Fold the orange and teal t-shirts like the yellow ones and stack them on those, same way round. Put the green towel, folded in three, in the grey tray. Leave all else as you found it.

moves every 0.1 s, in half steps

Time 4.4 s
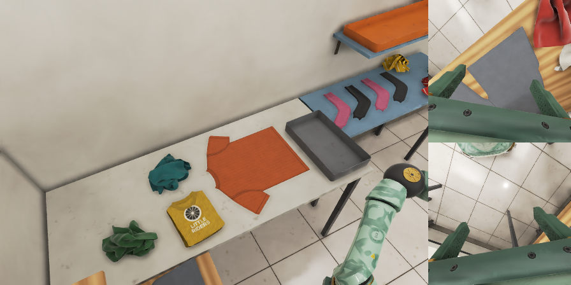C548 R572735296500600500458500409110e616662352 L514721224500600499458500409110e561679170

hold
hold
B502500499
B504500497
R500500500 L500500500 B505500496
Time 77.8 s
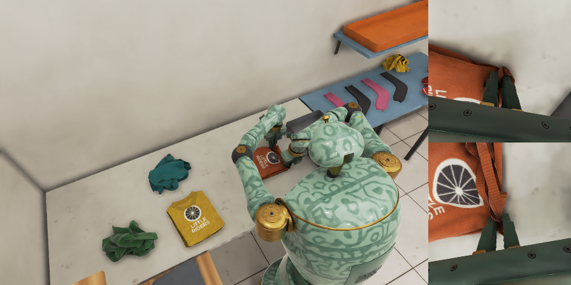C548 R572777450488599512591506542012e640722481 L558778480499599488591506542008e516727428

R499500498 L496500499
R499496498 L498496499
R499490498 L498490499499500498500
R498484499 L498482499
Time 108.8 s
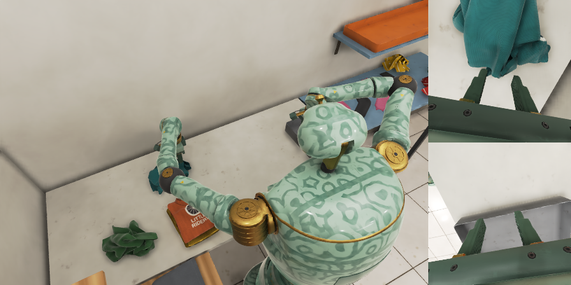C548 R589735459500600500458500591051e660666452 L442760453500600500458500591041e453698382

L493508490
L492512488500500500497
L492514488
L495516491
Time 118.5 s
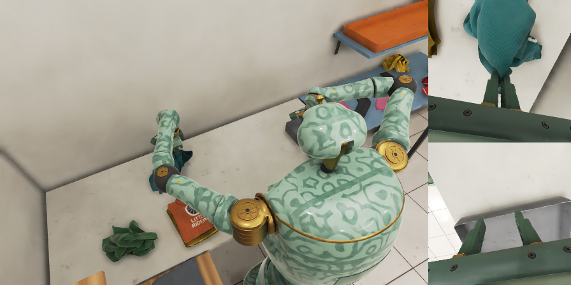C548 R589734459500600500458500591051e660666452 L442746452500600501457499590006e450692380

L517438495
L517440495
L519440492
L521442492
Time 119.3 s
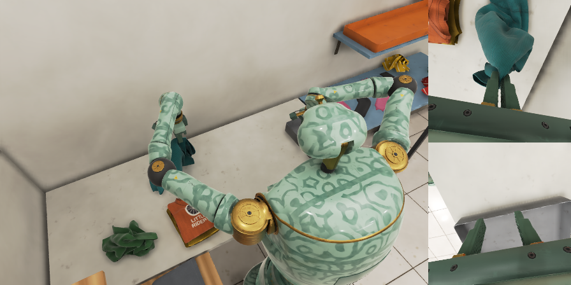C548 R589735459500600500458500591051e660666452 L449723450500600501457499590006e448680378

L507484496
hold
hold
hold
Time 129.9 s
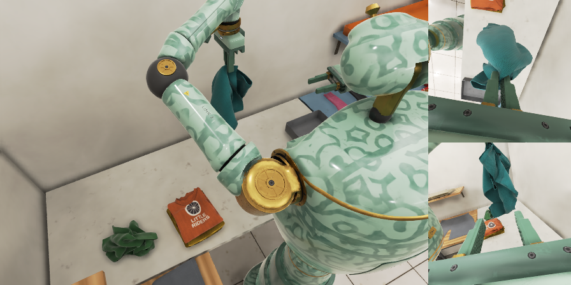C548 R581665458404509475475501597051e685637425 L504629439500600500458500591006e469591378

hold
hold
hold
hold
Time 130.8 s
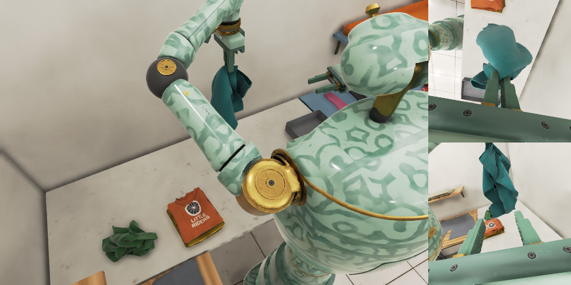C548 R581665458404509475475501597051e685637425 L504629439500600500458500591006e469591378

hold
hold
R499496498501500502500
R495488497498500507500
R491480497496498514500
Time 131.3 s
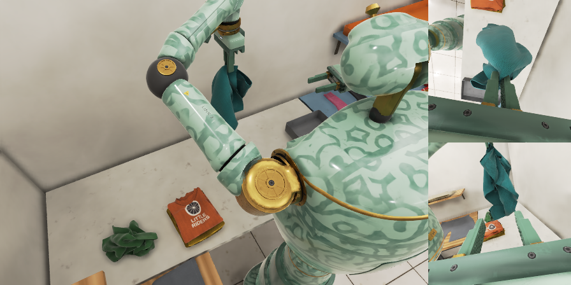C548 R580663457403505475475501597051e685637425 L504629439500600500458500591006e469591378

R484468494494498523500
R477458494495500531500
R477452492493500533500
R477454494491500534500
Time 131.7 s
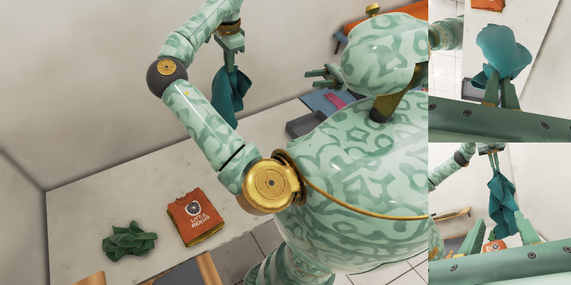C548 R576654456405483474474500597051e683641427 L504629439500600500458500591006e469591378

R482462495493500527500e484518509
R488474495495500518500e488510508
R494486495497500511500
R499496498
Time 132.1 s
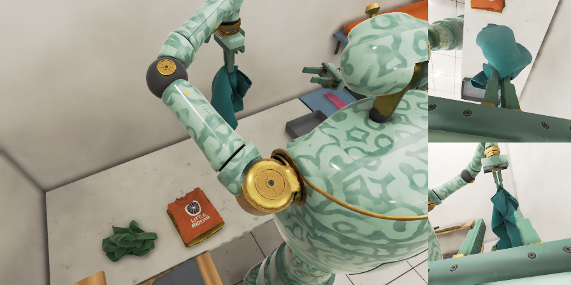C548 R573650456408471475474500597051e680644428 L504629439500600500458500591006e469591378

R500498500
hold
hold
R495502497501500498500
R490508495501500496497
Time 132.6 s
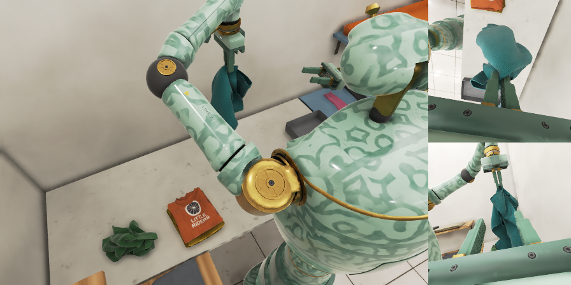C548 R573650456407472475474500597049e680644428 L504629439500600500458500591006e469591378

R481514491502498493500
R471522488503498491500
R462528486503498489500
R458532485504496486496
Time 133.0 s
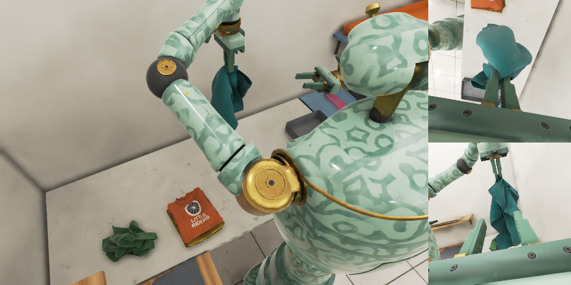C548 R566655453406479473472500596043e677646430 L504629439500600500458500591006e469591378

R458532483504496486500
R458532483504496484497
R456532484504496484500
R456530486506498486500
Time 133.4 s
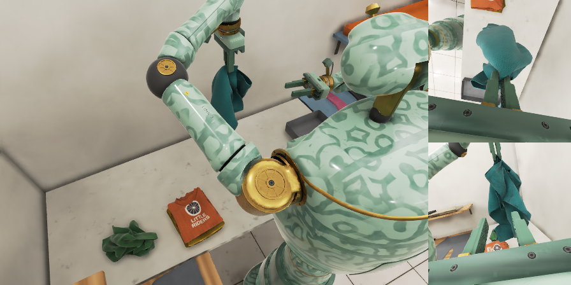C548 R556662450405490469469500595041e671648434 L504629439500600500458500591006e469591378

R458534483506498486500
R458532483504496484496e471496521
R462528486502496487500e471494521
R467524489503498489500
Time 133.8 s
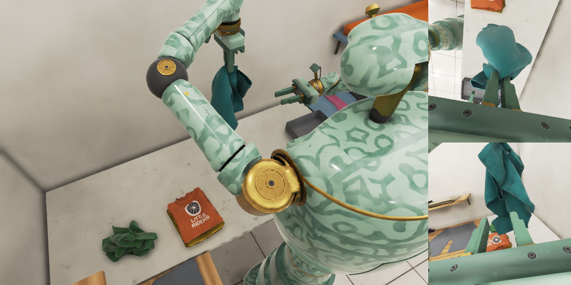C548 R548669447406500467467500594037e665649438 L504629439500600500458500591006e469591378

R477518492503500491500
R486510494503500495500
hold
hold
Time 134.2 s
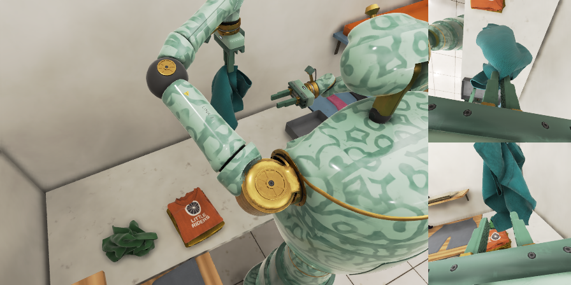C548 R545671446406503467467500594037e662649439 L504629439500600500458500591006e469591378

hold
R495498497
R488496493
R476494490
R469492488
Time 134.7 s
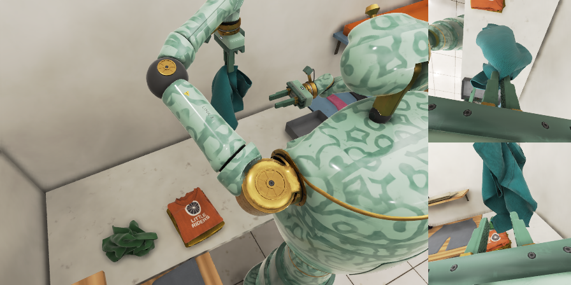C548 R542670445406503467467500594037e660649440 L504629439500600500458500591006e469591378

R464492486499500502500
R462490484
R461490487
R461490487501500502500
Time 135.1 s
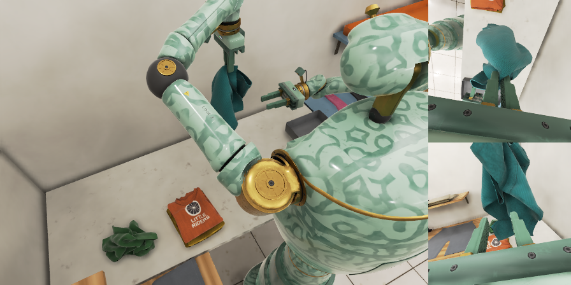C548 R534668442406502467467500594037e654651442 L504629439500600500458500591006e469591378

R464492486
R467492487499500502500
R474492491
R483496492
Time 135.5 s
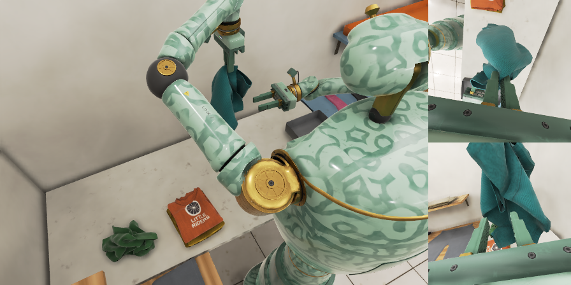C548 R527667439406500466466500594037e649653443 L504629439500600500458500591006e469591378

R493498496
hold
hold
R498500499
R493502498500500500496
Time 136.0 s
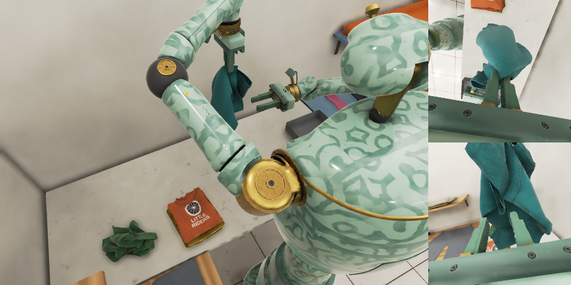C548 R526667439406500466466500594037e648653443 L504629439500600500458500591006e469591378

R484504496
R477506494500500500496
R472506491
R471504492
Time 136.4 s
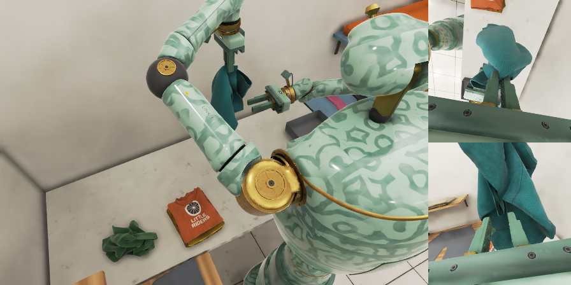C548 R521668438406500466466500594029e643655443 L504629439500600500458500591006e469591378

R470500490
R472500490
R471500488
R471498488
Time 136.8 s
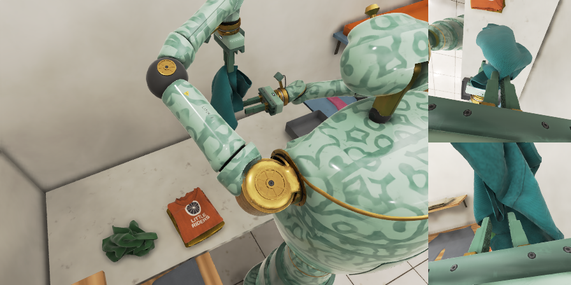C548 R515668436406500466466500594029e637656444 L504629439500600500458500591006e469591378

R472498490e474496504
R476500488
R483498491
R490498495
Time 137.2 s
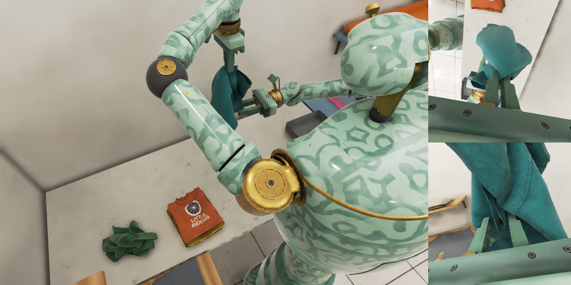C548 R509668434406500466466500594029e632656444 L504629439500600500458500591006e469591378

R496498499
R499500498
hold
hold
R500498500500500500471
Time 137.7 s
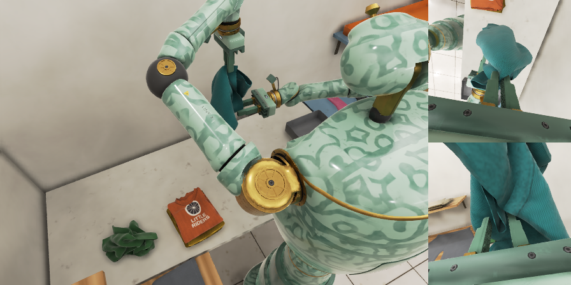C548 R509668434406500466466500594029e632656444 L504629439500600500458500591006e469591378

hold
hold
R501500498
hold
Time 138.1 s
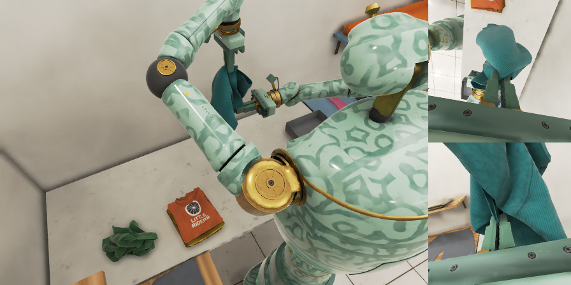C548 R509668434406500466466500594003e632656444 L504629439500600500458500591006e469591378

hold
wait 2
R504498501 L499500498
R509496502501500496500 L498500499
R518492503503500491500 L498500499
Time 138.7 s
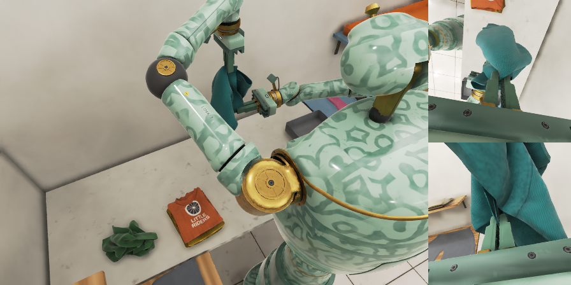C548 R510668434406501466466500594003e633655445 L504630439500600500458500591006e469591378

R525490505505500488500 L495502497
R533486507508498483500 L493504496
R538482508508498479500 L491504497
R540482507508500479500 L491504497
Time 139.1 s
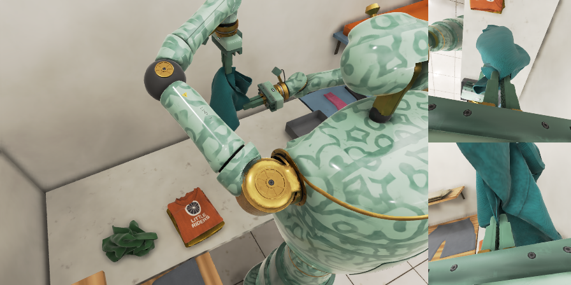C548 R516665435407514466466500594003e638642449 L502630438500600500458500591006e468592377

R537480506508500479500 L491504497
R533478505508500477500 L491504497
R528478504508500477500 L491504497
R523478501508500477500 L491504497
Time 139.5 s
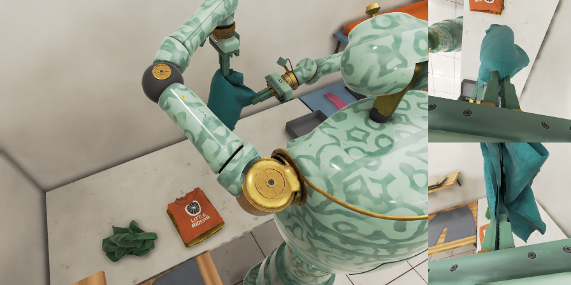C548 R524661437410531468466500594003e642623451 L500632438500600500458500591006e466593376

R516476497508498477500 L491504497
R509474495510498476500 L491506497
R507474494510498476500 L489506497
R504472493508498477500 L489504497
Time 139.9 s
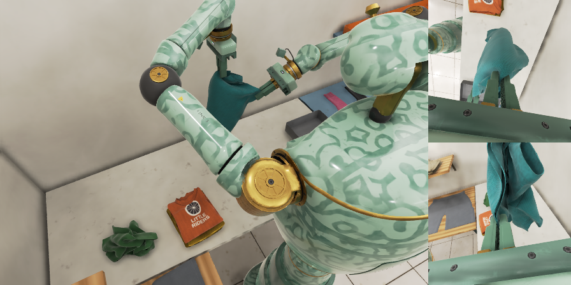C548 R526656436418548470465500594003e639602449 L498633437500600500458500591006e465594375

R504472493508498477500 L491504497
R505470494510498476500 L491504497
R505470494510500476500e465414460 L491504497
R505468494510500476500e464418454 L491506497
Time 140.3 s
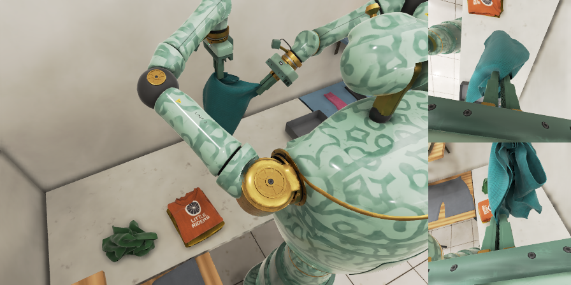C548 R527650435428564473465500594003e632583442 L496634437500600500458500591006e464595374

R503468495508498479500e465428454 L491506497
R503466495508498479500e467438453 L491506497
R503464495508498477500 L491506497
R502466493508498477500 L491506497
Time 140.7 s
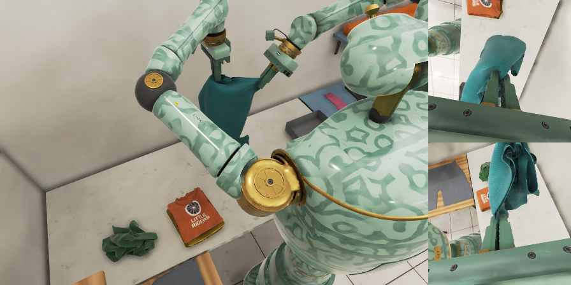C548 R528643435440576477464500593003e625570432 L494636437500600500458500591006e462596374

R502466493508498479500 L493504496
R503470495508498483500e481472470 L493504498
R501476498506500486500e487484483 L496502499
R501484498503500491500e491492490 L498502499
